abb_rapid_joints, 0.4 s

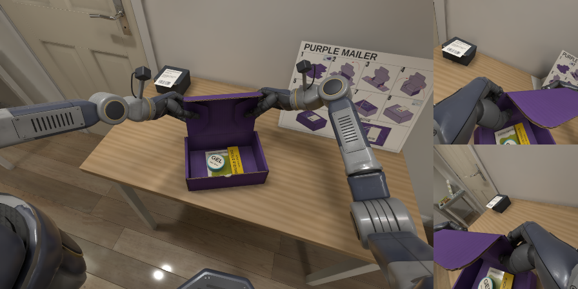R joints 13 54 -34 59 79 -74 18, 585 27 941, -44 74 -51, 90 41 -17, 2, tips 15 38 124, 22 55 125, 5 55 123, -12 55 120, -26 54 109. L joints 68 92 -110 102 109 -12 55, 536 171 950, 12 -85 -52, -95 -24 18, 3, tips 15 -39 123, 21 -56 125, 4 -57 125, -12 -60 120, -28 -57 109. Torso joints 531. Base. Head 12 52. Camera 105 18 1385, 60 13 -79, 21 -98 0
T_ROB_R: MoveAbsJ [12.8,53.6,-33.9,58.6,78.6,-74.0,17.7], vmax, fine, tool0;
T_ROB_R: g_MoveTo 2.3;
T_ROB_R: Set_thumb [15.0,37.6,123.9];
T_ROB_R: Set_index [22.2,54.5,124.6];
T_ROB_R: Set_middle [4.5,55.1,123.1];
T_ROB_R: Set_ring [-12.0,55.2,120.2];
T_ROB_R: Set_little [-26.4,54.0,108.8];
T_ROB_L: MoveAbsJ [68.2,92.3,-110.3,101.6,109.1,-12.1,55.2], vmax, fine, tool0;
T_ROB_L: g_MoveTo 2.7;
T_ROB_L: Set_thumb [14.7,-39.0,122.8];
T_ROB_L: Set_index [21.1,-56.2,124.7];
T_ROB_L: Set_middle [3.7,-57.3,124.9];
T_ROB_L: Set_ring [-12.1,-59.7,120.3];
T_ROB_L: Set_little [-27.8,-56.5,108.8];
Set_torso [530.7];
Set_base [0.0,0.0,0.0];
Set_head [12.0,51.9];

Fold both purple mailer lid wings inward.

T_ROB_R: MoveAbsJ [13.3,53.2,-34.2,60.4,76.6,-73.3,20.6], vmax, fine, tool0;
T_ROB_R: g_MoveTo 0.0;
T_ROB_R: Set_thumb [12.5,61.7,113.0];
T_ROB_R: Set_index [20.3,41.4,118.9];
T_ROB_R: Set_middle [4.9,47.7,119.6];
T_ROB_R: Set_ring [-11.8,52.8,119.7];
T_ROB_R: Set_little [-26.7,53.7,108.7];
T_ROB_L: MoveAbsJ [68.5,87.6,-105.5,98.6,111.3,-18.9,48.8], vmax, fine, tool0;
T_ROB_L: g_MoveTo 0.0;
T_ROB_L: Set_thumb [16.8,-62.6,112.1];
T_ROB_L: Set_index [20.1,-41.6,118.6];
T_ROB_L: Set_middle [4.2,-49.7,121.7];
T_ROB_L: Set_ring [-12.1,-58.4,120.4];
T_ROB_L: Set_little [-27.5,-55.3,108.3];
